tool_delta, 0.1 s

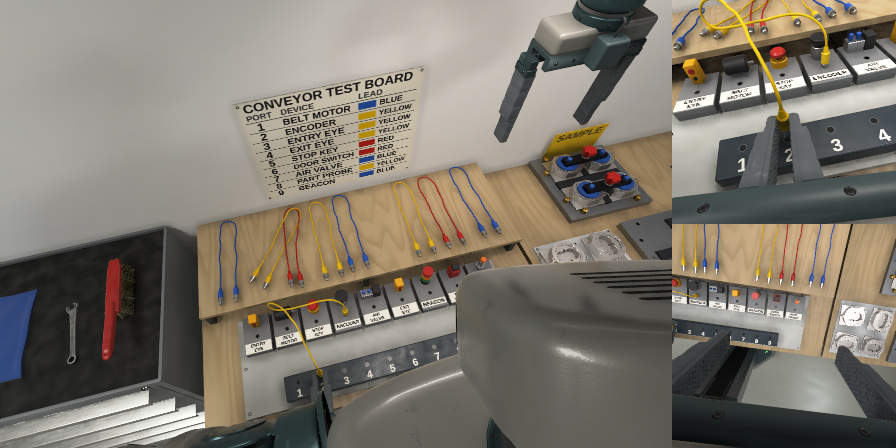R 305 413 447, 0 100 0, 97 0 23, 128. L -98 929 161, -13 50 85, 99 0 15, 14. Base. Camera 1861, -5 84 54, 100 6 0

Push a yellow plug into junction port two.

R500500500 L500500500500500500487 B500500500
